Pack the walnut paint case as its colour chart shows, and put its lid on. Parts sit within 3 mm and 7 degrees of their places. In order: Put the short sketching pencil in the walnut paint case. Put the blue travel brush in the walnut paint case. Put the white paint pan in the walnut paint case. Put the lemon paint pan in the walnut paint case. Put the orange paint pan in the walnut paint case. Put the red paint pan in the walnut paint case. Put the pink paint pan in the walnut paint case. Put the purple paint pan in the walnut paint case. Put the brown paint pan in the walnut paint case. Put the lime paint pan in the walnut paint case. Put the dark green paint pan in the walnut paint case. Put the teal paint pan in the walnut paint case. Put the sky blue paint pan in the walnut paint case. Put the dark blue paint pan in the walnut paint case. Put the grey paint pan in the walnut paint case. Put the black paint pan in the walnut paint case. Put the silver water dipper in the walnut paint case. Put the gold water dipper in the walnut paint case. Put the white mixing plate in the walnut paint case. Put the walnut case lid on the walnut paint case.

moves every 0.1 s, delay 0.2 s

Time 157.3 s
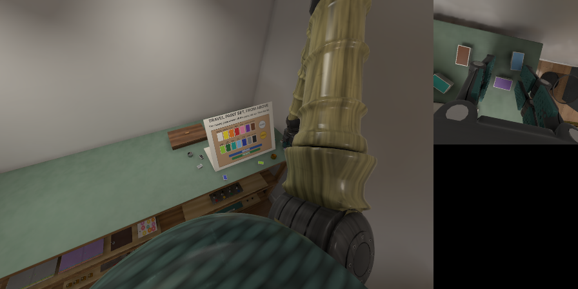C548 R614674404524597508532500405044e570505372 E467548

R500499499500500500479
R500499499
hold
hold
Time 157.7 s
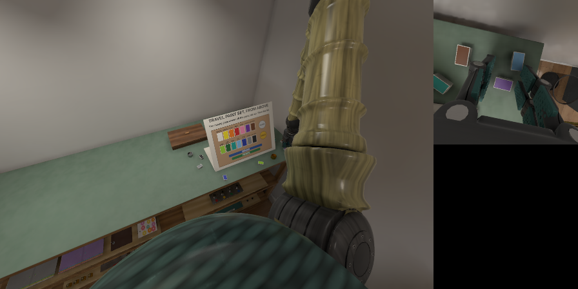C548 R614674405524597508532500405041e570505372 E467548

hold
hold
R500500500500500500492
R500499500
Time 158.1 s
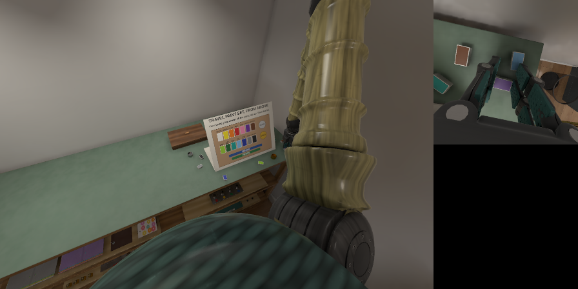C548 R613674405524597508532500405029e570505372 E467548

R499495499
R499489500
R498476505
R496465513
